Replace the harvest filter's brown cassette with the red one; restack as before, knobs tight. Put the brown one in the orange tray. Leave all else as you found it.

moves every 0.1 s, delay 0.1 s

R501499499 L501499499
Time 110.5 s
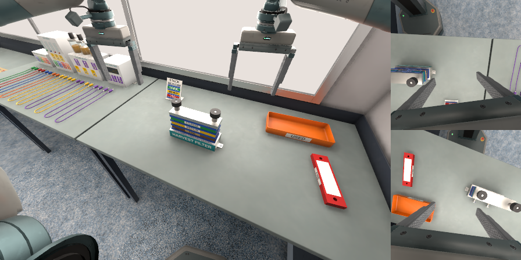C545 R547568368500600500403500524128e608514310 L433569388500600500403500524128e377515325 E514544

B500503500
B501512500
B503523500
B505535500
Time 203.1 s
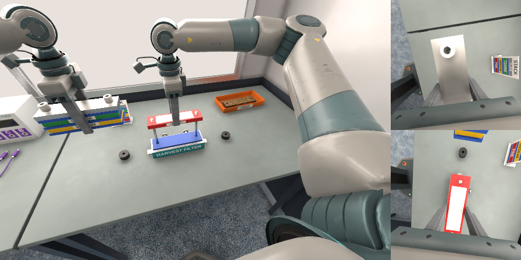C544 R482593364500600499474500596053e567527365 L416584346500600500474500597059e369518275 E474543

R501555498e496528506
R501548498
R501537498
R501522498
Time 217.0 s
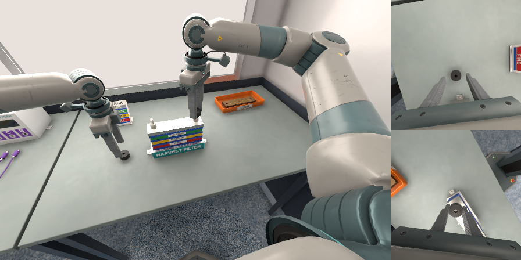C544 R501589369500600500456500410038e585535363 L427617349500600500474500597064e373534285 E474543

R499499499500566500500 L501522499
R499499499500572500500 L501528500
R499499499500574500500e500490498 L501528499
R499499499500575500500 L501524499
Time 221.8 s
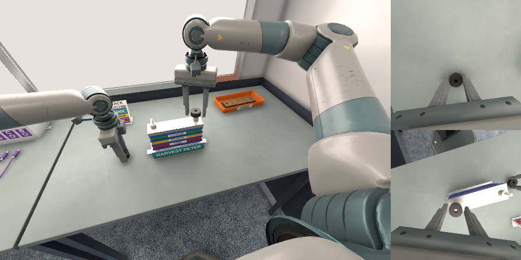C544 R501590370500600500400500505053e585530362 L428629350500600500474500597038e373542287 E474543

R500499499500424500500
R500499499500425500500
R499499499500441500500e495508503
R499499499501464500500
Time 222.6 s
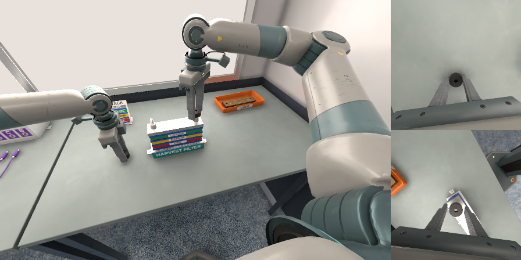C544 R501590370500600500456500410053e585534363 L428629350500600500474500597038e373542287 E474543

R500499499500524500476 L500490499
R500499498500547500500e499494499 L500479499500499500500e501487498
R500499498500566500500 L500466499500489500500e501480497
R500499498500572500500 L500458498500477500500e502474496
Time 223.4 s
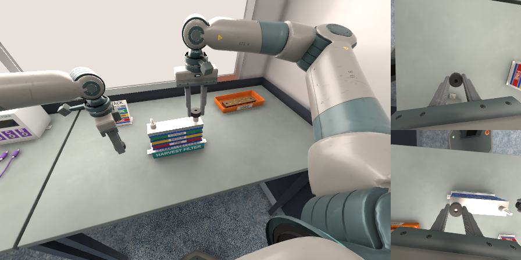C544 R501590370500600500400500491039e585530362 L428614349500600500442500581038e373531285 E474543

R499499498500575500500 L499469499500434500500e506474496
R499499498500576500500 L499469499499434500500e507474496
R499499498500576500500 L499469498499434500500e508473495
R498499498500575500500 L499469498500434500500e508474495
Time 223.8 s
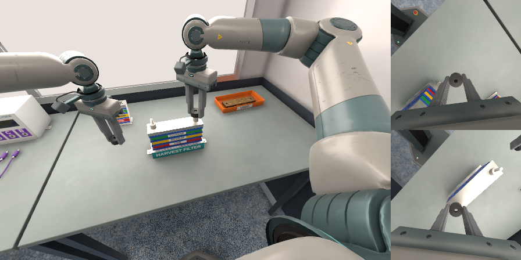C544 R501590370500600500427500568039e585527361 L427605349499600500402499522038e375522284 E474543

R498499498500575500500 L499469498500433500500e509472494
R498499499500575500500 L499470499500433500500e510472494
R498500499500575500500 L499470499500433500500e512471494
R498500499500575500500 L499470499500434500500e513470493
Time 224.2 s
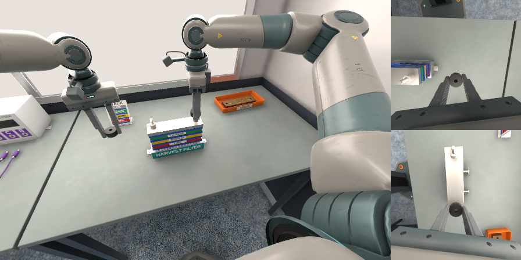C544 R501590369500600500513500599039e585523360 L427594349500600500419499441038e378510281 E474543

R498500499500576500500 L499470499500434500500e513470492
R498500500500576500500 L499470499500435500500e514471492
R498500500501576500500 L499472499500439500500e514473492
R498500500501575500500 L499477499500451500500e512478493
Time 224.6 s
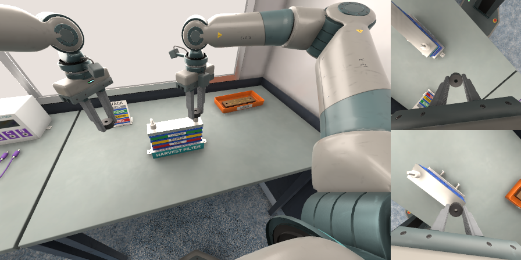C544 R501590369500600500577500564039e585520359 L427585350500600499471499404038e382503279 E474543

R499500500501575500500 L499483499500464500500
R499500500501575500500 L499490499500478500500
R499500500501576500500e496487496 L499495499
R499500500500577500500
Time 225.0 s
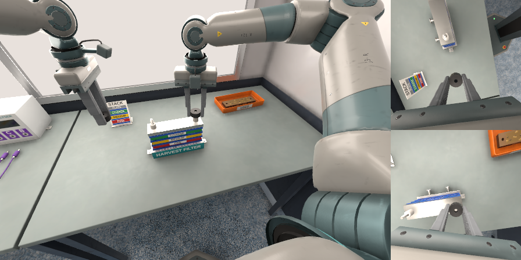C544 R501590369500600500599500486039e585516358 L427579350500600499518499402038e385496277 E474543

R499500500500575500500
R500500500500558500500e495488496
R500500500500533500514
R500500500500496500500
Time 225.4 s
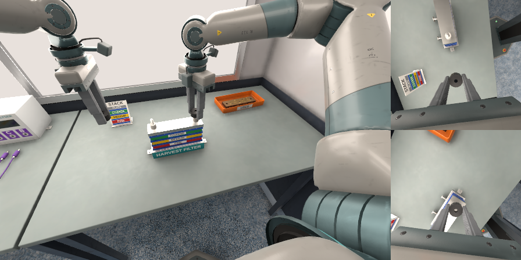C544 R501590369500600500558500418039e584511356 L427579350500600499521499402038e386496277 E474543

R500499500500462500500
R500499499501439500500
R500499498501429500500e500514506
R500499498501426500500
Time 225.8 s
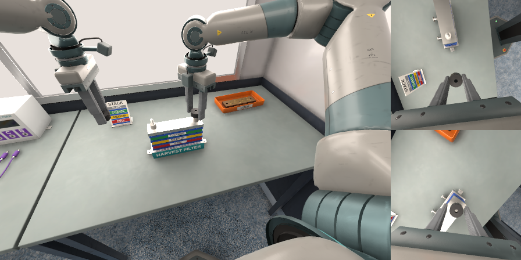C544 R501590370500600500575500434053e585513356 L427579349500600499521499402038e386496276 E474543

R500499499500425500500
R500498499500424500500
R500499499500424500500e498515506
R500499499500424500500
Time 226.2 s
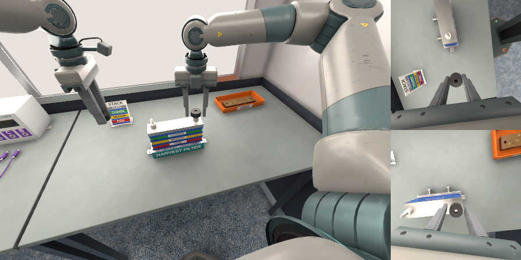C544 R501590370500600500599500511053e585518358 L427579349500600499521499402038e386496276 E474543

R499499498500424500500e499510504
R499499498500425500500
R499499498500425500500
R500499499500424500500
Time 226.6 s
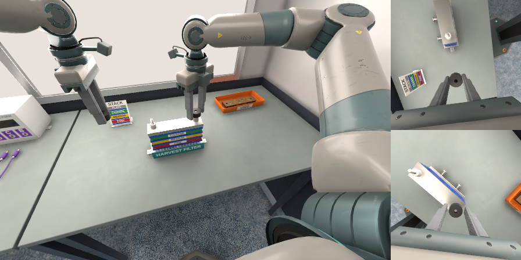C544 R501590369500600500548500588053e585522360 L427579349500600499521499402038e386496276 E474543

R500499499500424500500e499511504
R500499499500424500500
R500499498500425500500
R499498498500424500500
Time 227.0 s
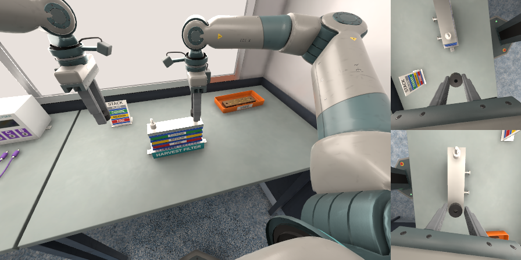C544 R501590369500600500476500597053e585525360 L427579349500600499521499402038e386495276 E474543

R500499499500424500500e498512504
R500499499500424500500
R500499499500425500500
R500499499500425500500e497509503
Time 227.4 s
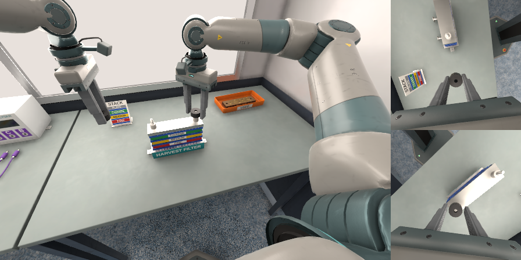C544 R501590369500600500411500546053e585529362 L427579349500600499521499402038e386496276 E474543

R500498499500424500500
R500499499500424500500
R500499498500424500500e497509503
R500499498500425500500
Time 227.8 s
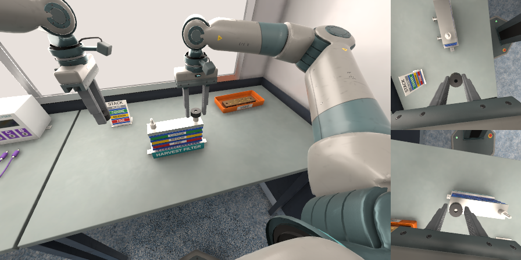C544 R501590370500600500407500463053e585532362 L427579349500600499521499402038e386495276 E474543

R499499498500441500500
R499499499501464500500
hold
R500499499
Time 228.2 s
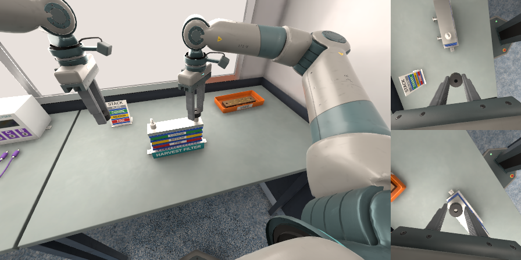C544 R501590369500600500452500412053e585534363 L427579349500600499521499402038e386495276 E474543

hold
hold
R500499498500524500476
R500499498500547500500e498493499
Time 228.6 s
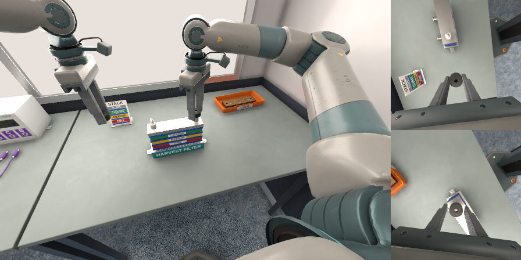C544 R501590369500600500456500410053e585535363 L427579349500600499521499402038e386495276 E474543

R499499498500566500500
R499499499500572500500
R499499499500575500500e500490498
R499499499500575500500
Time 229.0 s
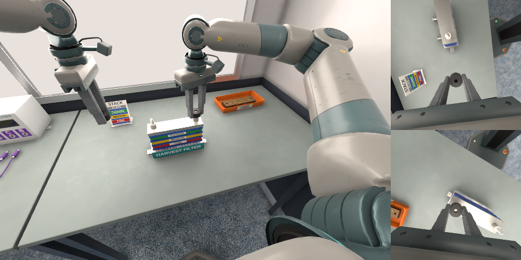C544 R501590369500600500408500460036e585532362 L427579349500600499521499402038e386496276 E474543

R499499499500575500500
R499499499500575500500e499491498
R499499499500575500500
R499499499500576500500
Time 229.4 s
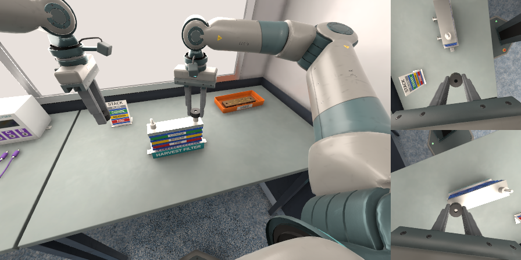C544 R501590369500600500409500542036e585528362 L427579349500600499521499402038e385496276 E474543

R499499499500576500500e499490498
R499499499500576500500
R499500499500575500500
R499500499500575500500e499489497
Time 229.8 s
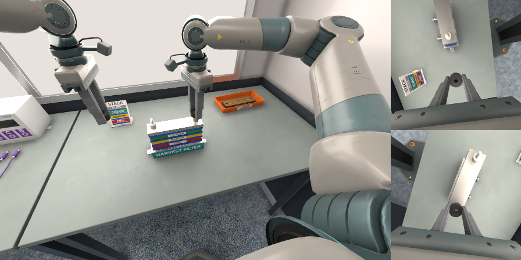C544 R501590369500600500462500592036e585526361 L427579350500600499521499402038e385496276 E474543

R499500499500575500500
R499500499500575500500
R499500499500575500500e497489497
R499500499500575500500
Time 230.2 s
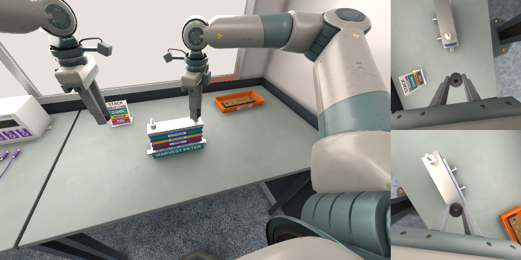C544 R501590370500600500553500585036e585522360 L427579350500600499521499402038e385496277 E474543

R499500499500576500500
R499500499500576500500e496487496
R499500499500576500500
R499500499500575500500
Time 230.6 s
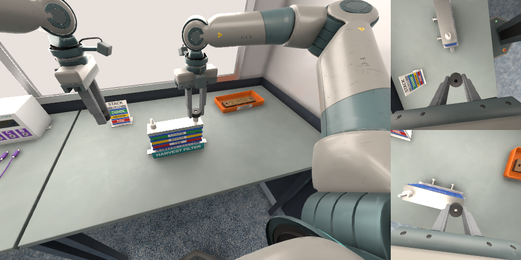C544 R501590369500600500596500527036e585518359 L427579350500600499521499402038e385496276 E474543

R499500500500575500500e495486496
R499500499500576500500
R499500499500575500500
R499500499500558500500
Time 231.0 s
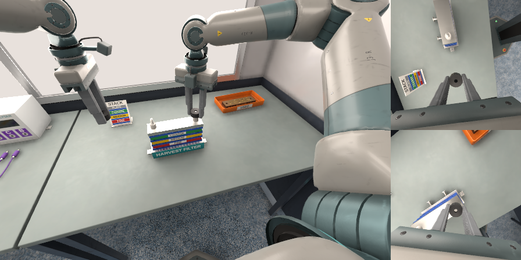C544 R501590369500600500584500446036e585514357 L427579350500600499521499402038e386496276 E474543

R499500499500534500517
R499500499500496500500
R500499499500462500500e499508504
R500499499500439500500
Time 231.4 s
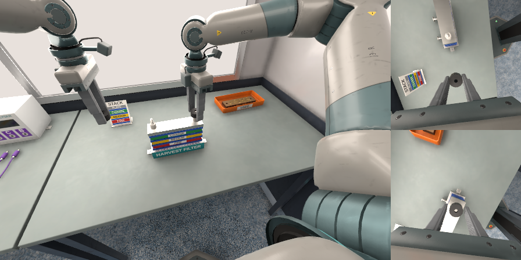C544 R501590369500600500551500414053e584511356 L427579350500600499521499402038e386496276 E474543

R501498499500429500500
R500499499500426500500e500514506
R500499499500425500500
R499499498500424500500
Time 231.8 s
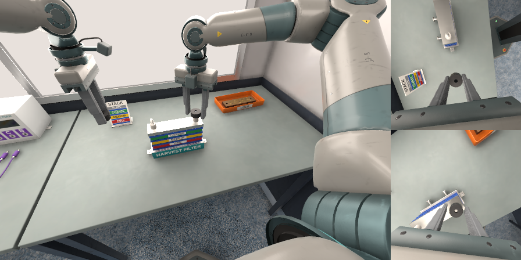C544 R501590370500600500595500469053e585516357 L427579349500600499521499402038e386496276 E474543

R500499498500424500500e500513505
R500499498500424500500
R500499499500424500500
R500499499500424501500e500512504
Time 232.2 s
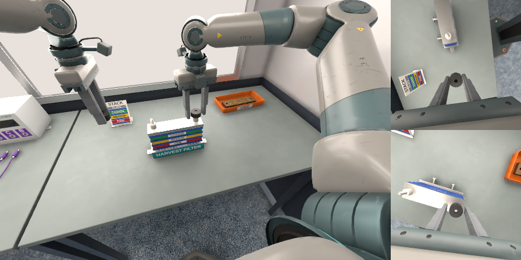C544 R501590369500600500586500551053e585520359 L427579349500600499521499402038e386496276 E474543

R499499499500425501500
R500499499500425500500
R500499498500425500500
R500499499500424500500e498511504
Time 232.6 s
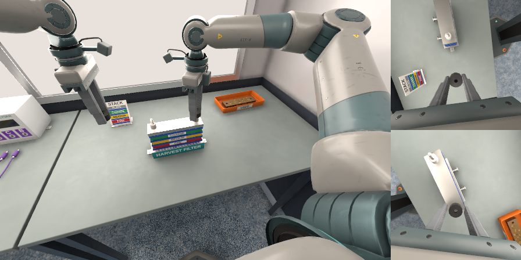C544 R501590369500600500508500600053e585525360 L427579349500600499521499402038e386496276 E474543

R500499499500424500500
R499498499500424500500
R499499498500424500500
R500499498500424500500e496511504
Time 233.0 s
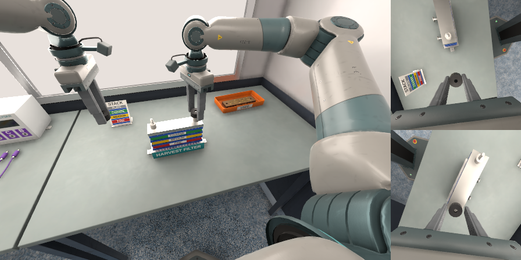C544 R501590370500600500430500572053e585528362 L427579349500600499521499402038e386496276 E474543

R500499498500425500500
R500499499500425500500e498509503
R500499499500425500500
R500499499500424500500e497509503
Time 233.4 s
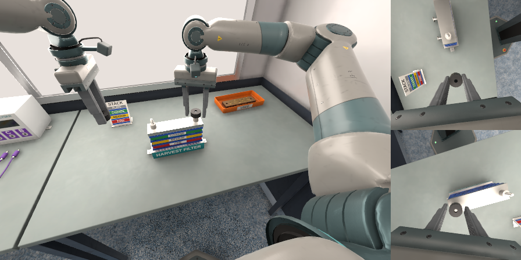C544 R501590369500600500400500506053e585531362 L427579349500600499521499402038e386496276 E474543

R500498499500424500500
R500499498500425500500
R499499498500441500500e498506502
R500499499500464500500
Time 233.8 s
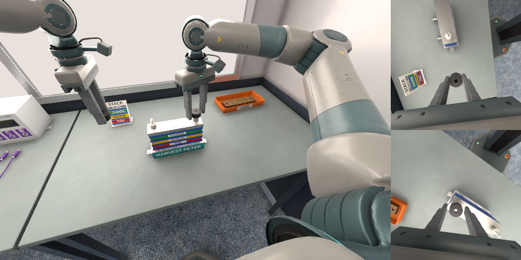C544 R501590369500600500437500422053e585535363 L427579349500600499521499402038e386496276 E474543

hold
hold
hold
hold
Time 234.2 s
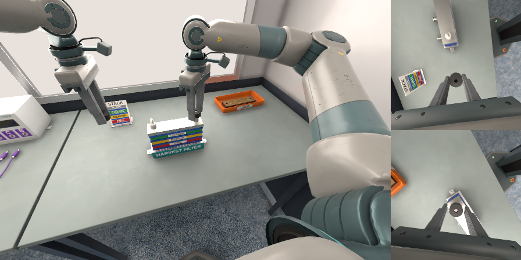C544 R501590369500600499455500410053e585534363 L427579349500600499521499402038e386496276 E474543

R499499498501524500476
R499499498501547500500
R499499498501565500500
R500499499500572500500e498493499
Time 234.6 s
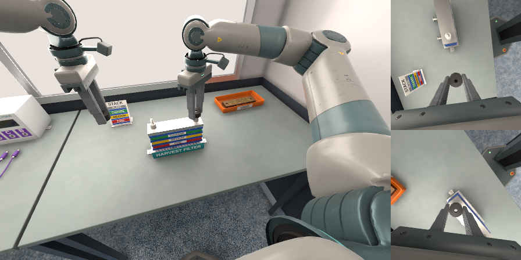C544 R501590369500600500438500421039e585534363 L427579349500600499521499402038e386496276 E474543

R500499499500574500500
R499499499500575500500e499489498
R499499499500576500500
R499499499500576500500
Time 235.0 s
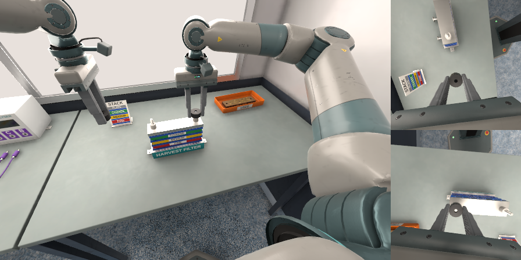C544 R501590370500600500400500491039e585532362 L427579349500600499521499402038e386496276 E474543

R499499499500575500500e498490498
R499499499500575500500
R499499499500575500500
R499499499500576500500e498489497
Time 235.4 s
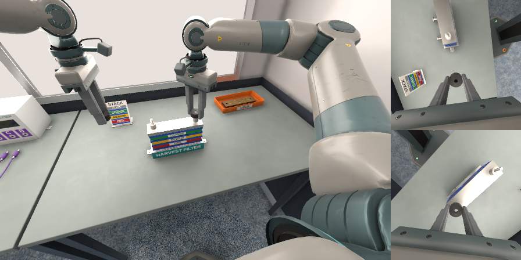C544 R501591370500600500427500568039e585528362 L427579349500600499521499402038e385496276 E474543

R499499499500576500500
R499499499500575500500
R499499499500575500500e497490498
R499499499500575500500
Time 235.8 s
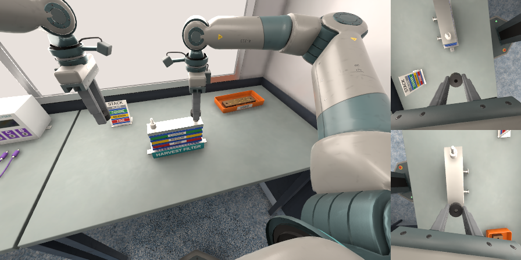C544 R501590370500600500503500600039e586524360 L427579350500600499521499402038e385496276 E474543

R499500499500575500500e497487497
R499500499500575500500
R499500499500576500500
R499500500500576500500e496486496
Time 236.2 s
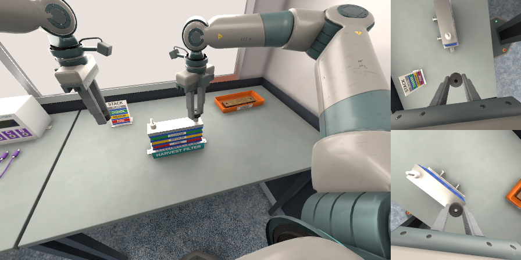C544 R501591369500600500576500565039e585521359 L427579350500600499521499402038e385496276 E474543

R499500500500576500500
R499500500500575500500
R499500500500575500500
R499500500500576500500e495486496
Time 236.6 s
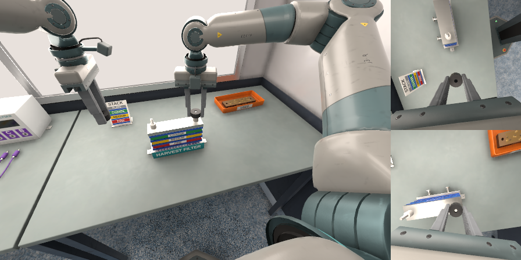C543 R501591370500600500597500475039e585515358 L427579350500600499521499402038e386496277 E474543

R499500500500575500500
R499500500500558500500
R500500499500534500514
R500500499500496500500
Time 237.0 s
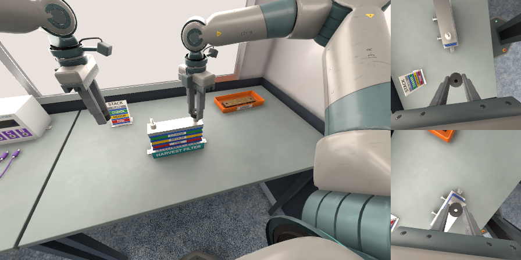C544 R501591370500600500558500418039e584512356 L427579350500600499521499402038e385496277 E474543

R500499499500462500500
R500498498500439500500e500512505
R500498498500429500500
R499499499500426500500
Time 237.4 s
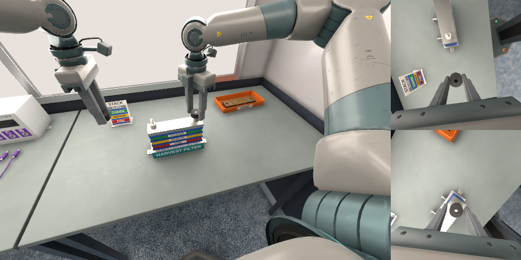C544 R501591369500600500581500441053e585514357 L427579349500600499521499402038e386496276 E474543

R500499499500425500500e500514506
R500499499500424500500
R500499499500424500500
R500499498500424500500e500514505
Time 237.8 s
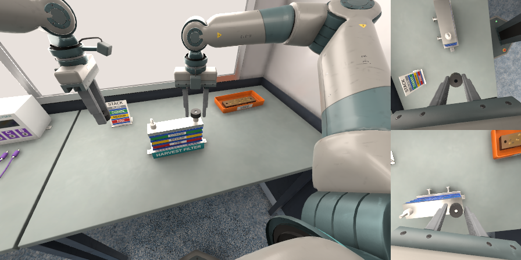C544 R501591369500600500599500511053e585518358 L427579349500600499521499402038e386496276 E474543

R500499499500425500500
R500499498500425500500
R499499499500424501500e499512504
R499499499500424500500
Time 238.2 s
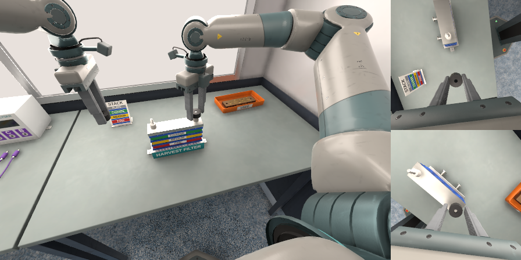C544 R501591369500600500549500587053e585523360 L427579349500600499521499402038e386496276 E474543

R499499499500424500500
R500499498500424500500e498511504
R500499498500425500500
R500499498500425500500
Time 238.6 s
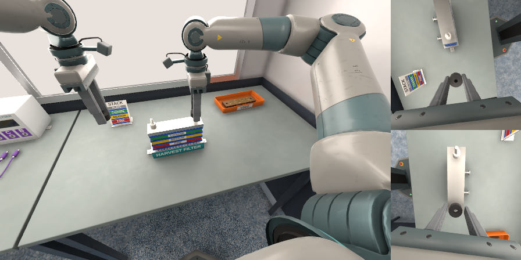C544 R501591369500600500476500597053e585526361 L427579349500600499521499402038e386496276 E474543

R500499499500424500500e497511504
R500499499500424500500
R500499499500424500500
R500499499500425500500e497510503
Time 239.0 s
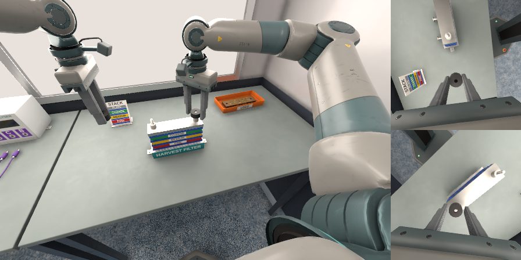C544 R501591369500600500407500536053e585530362 L427579349500600499521499402038e386496276 E474543

R500499499500425500500
R499498499500424500500
R499498498500424500500e496508503
R500499498500425500500
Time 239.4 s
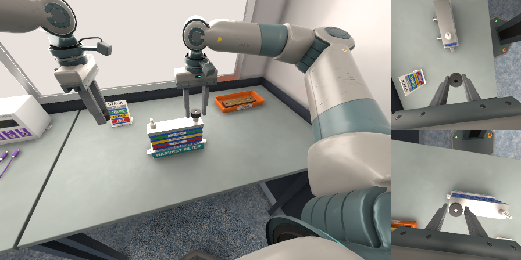C544 R501590370500600500407500464053e585532363 L427579349500600499521499402038e386495276 E474543

R500499499501441500500
R500499499501464500500
hold
hold
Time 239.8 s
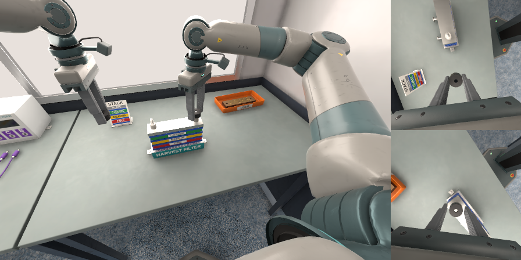C544 R501590369500600500452500412053e585535363 L427579349500600499521499402038e386495276 E474543

hold
hold
R500499498500524500476
R500499498500547500500e498493499
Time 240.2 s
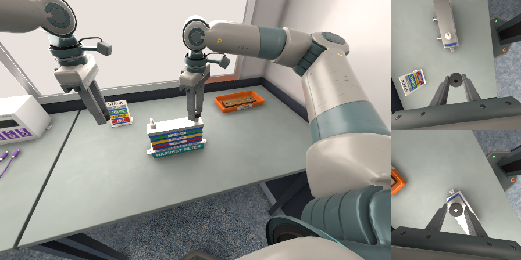C544 R501590370500600500456500410053e585535363 L427579349500600499521499402038e386496276 E474543

R500499498500566500500
R500499499500573500500
R500499499500575500500e497492499
R499499499500576500500
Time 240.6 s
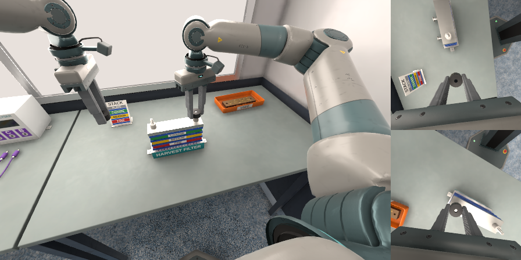C544 R501591369500600500408500461038e585532362 L427579349500600499521499402038e386495276 E474543

R499499499500576500500e498489498
R499499498500576500500
R499499498500575500500
R499499498500575500500e498490498
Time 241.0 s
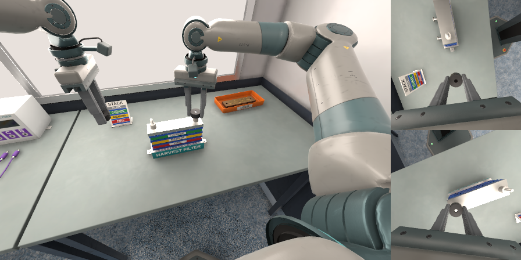C544 R501591370500600500410500544038e585529362 L427579349500600499521499402038e385496276 E474543

R499499499500576500500
R499500499500576500500
R499500499500576500500e497490498
R499500499500576500500
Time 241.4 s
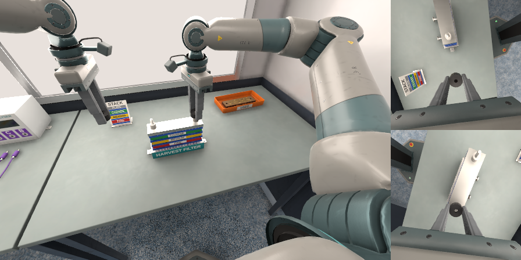C544 R501591370500600500473500596038e585526361 L427579349500600499521499402038e385496276 E474543

R499500499500576500500e498488497
R499500499500576500500
R499500499500576500500
R499500499500575500500e497488497
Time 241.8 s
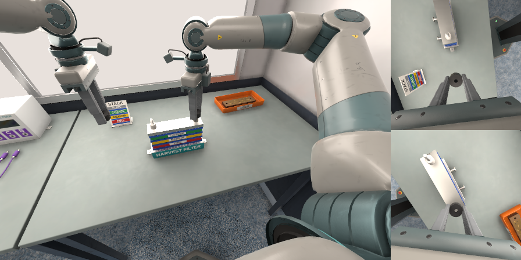C544 R501591369500600500546500589038e585523360 L427579350500600499521499402038e385496277 E474543

R499500499500575500500
R499500500500576500500
R499500500500576500500e496487496
R499500500500576500500
